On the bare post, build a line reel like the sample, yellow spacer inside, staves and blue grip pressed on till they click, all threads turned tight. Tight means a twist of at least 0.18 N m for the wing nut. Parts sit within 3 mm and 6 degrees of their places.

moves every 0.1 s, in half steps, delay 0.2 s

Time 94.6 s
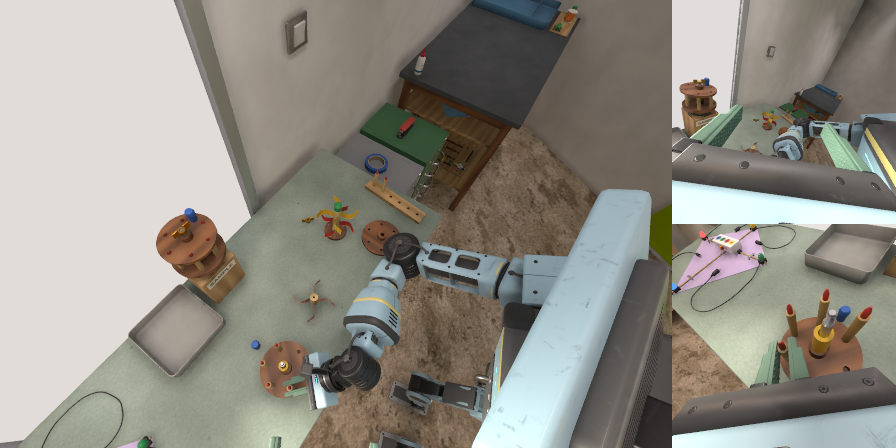C559 R480712256426565482476500597021e554684336 L501614240505512599599491496110e505661131

R502496499
R506478500
R510456505
R515448527
R522452550500504500500
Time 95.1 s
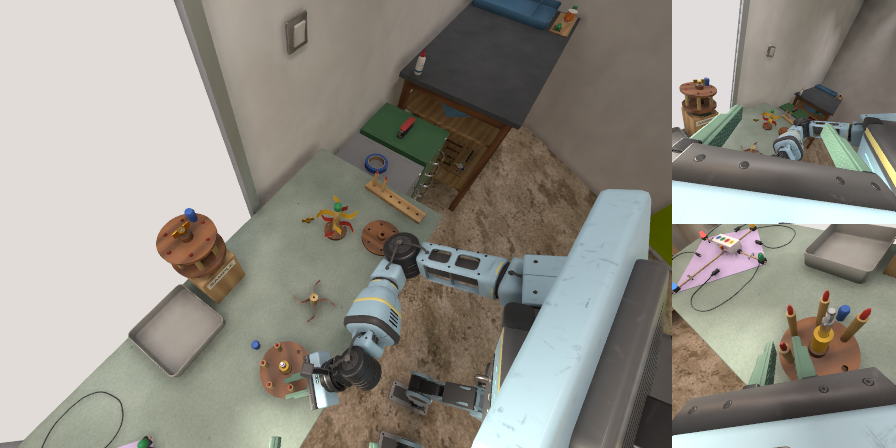C559 R481709256426565482476500597023e553681337 L500614240505512599599491496110e505661131

R526462576500510500500
R528472593500516500500
R525478602500520500500
R524482604500522500504e554490556
R524486604500524500500e557490551
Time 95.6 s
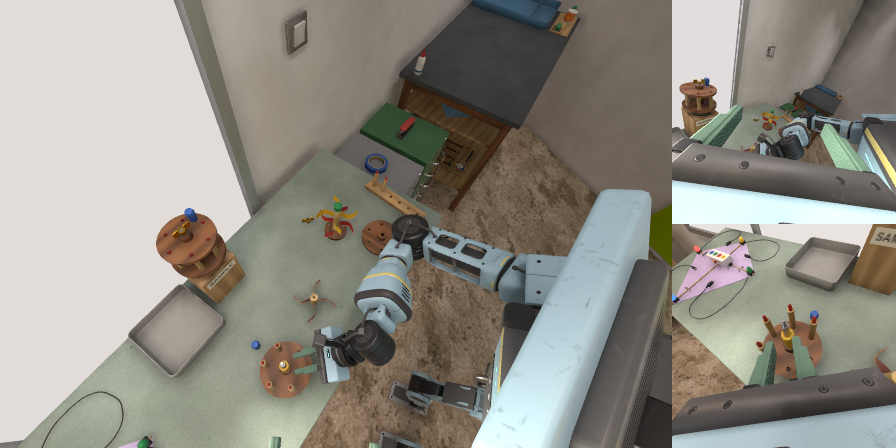C559 R487699274424564488485500599023e562676352 L501614240505512599599491496110e505661131

R525490605500524500500e559486549
R525490605500524500500e562482547
R527494607502526499500
R528492605501526502500
R530496604500526500500
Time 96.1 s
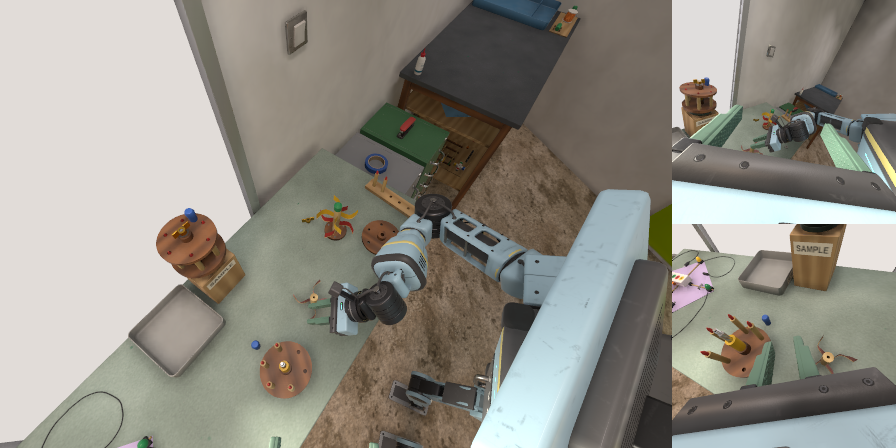C559 R493695303424565505507500600027e579672366 L501614240505512599599491496110e505661131

R532496604500526500500
R534498603500526500500
R537502603500526500500
R538500602500526500500
R541502599500526500500
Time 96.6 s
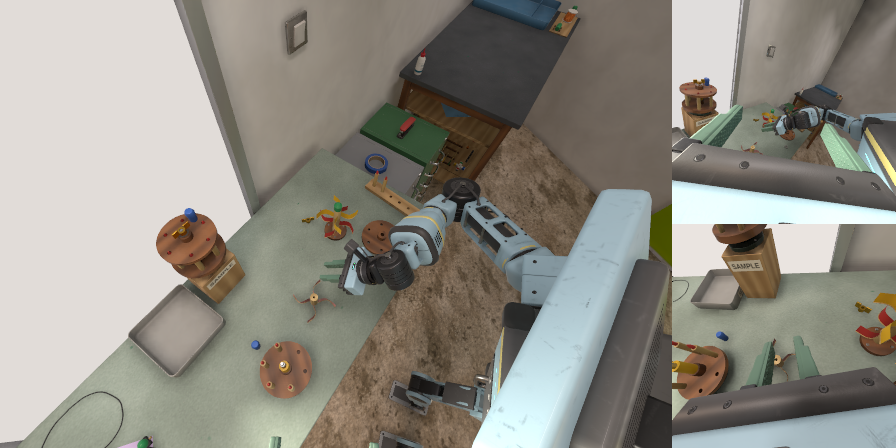C559 R501694329427564522528500596027e594667373 L500614240505512599599491496110e505661131

R544504599502526499500
R547504600502526499500
R548504598501526502500
R550506597501526502500
R553508597500526500500
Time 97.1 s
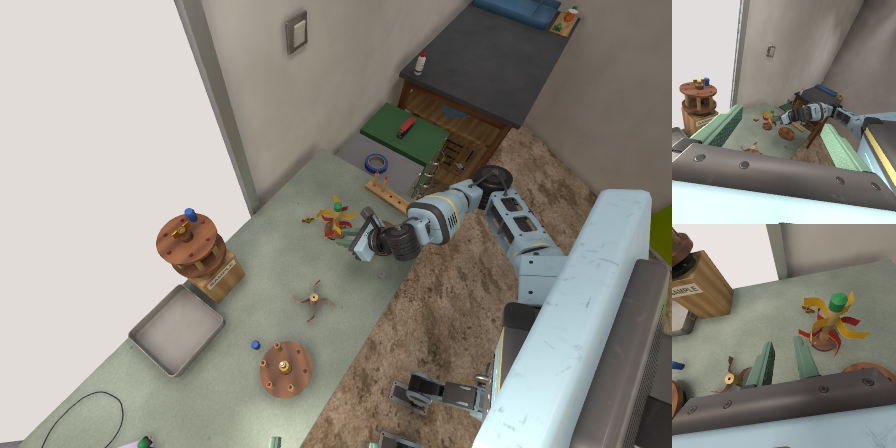C559 R512695356435565539551500586027e613659378 L500614240505512599599491496110e505661131

R553508594500524500500
R556510592500524500500
R557510591500526500500
R557512591500526500500
R559514592500524500500
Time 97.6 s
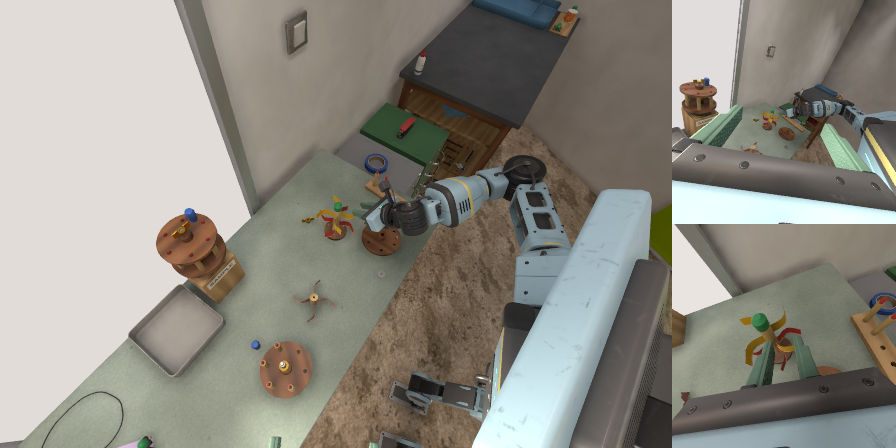C559 R526698383445565553569500572027e629649378 L501614240505512599599491496110e505661131

R559518589500522500500
R560518588500522500500
R558522588502520499500
R554524586502514499500
R548526580500508500500
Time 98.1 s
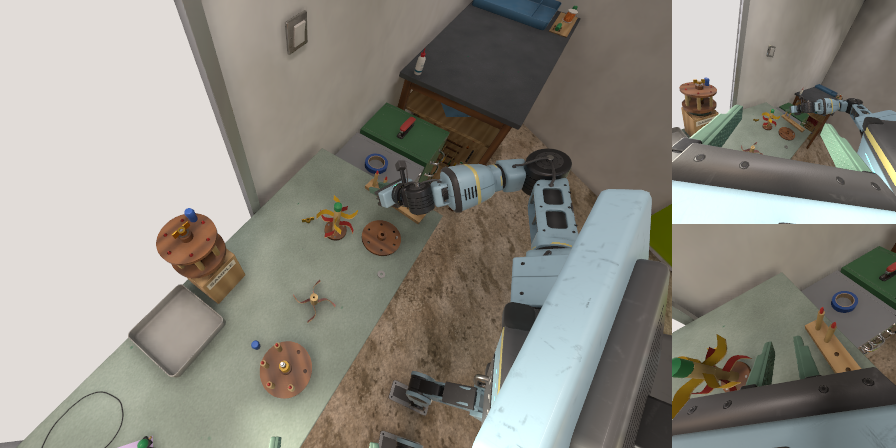C559 R543703410459565565585500553027e639640376 L501614240505512599599491496110e505661131

R537520564
R523514541
R511506519
hold
R500500500
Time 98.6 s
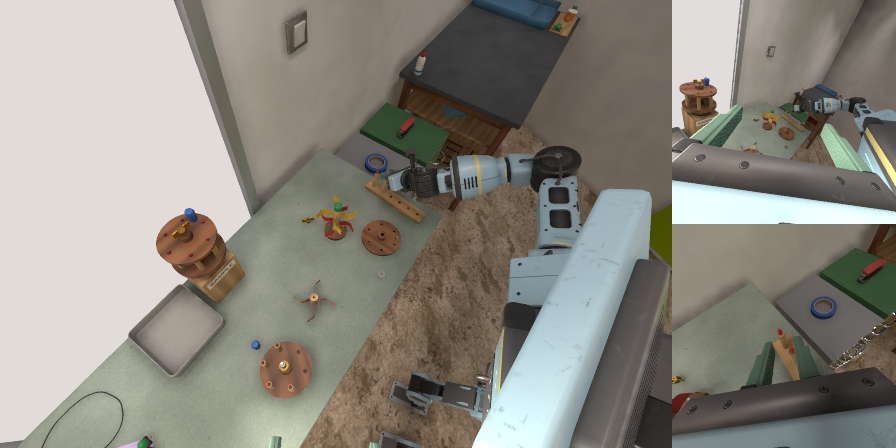C559 R552708427463565567587500549027e641638375 L501614240505512599599491496110e505661131

hold
hold
hold
R499500498
hold
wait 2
